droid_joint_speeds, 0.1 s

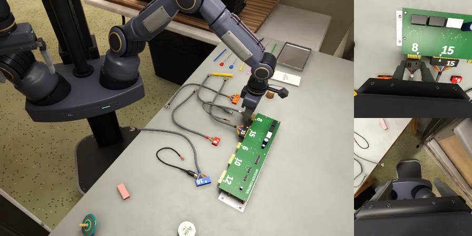R joints -56 3 -16 99 -14 91 41, 307 -94 334, 0 0 -100, 0 -100 0, 110. L joints 28 37 -26 77 2 54 -8, 407 574 43, 0 1 -100, 64 -77 -1, 39. Torso joints 528. Camera 911 113 739, -62 21 -76, 32 95 0

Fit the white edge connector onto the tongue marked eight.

[0.00, 0.00, 0.00, 0.00, 0.00, 0.00, 0.00, 0.00, 0.00, 0.05, 0.01, -0.08, 0.01, 0.04, 0.02, 0.73, 0.000]
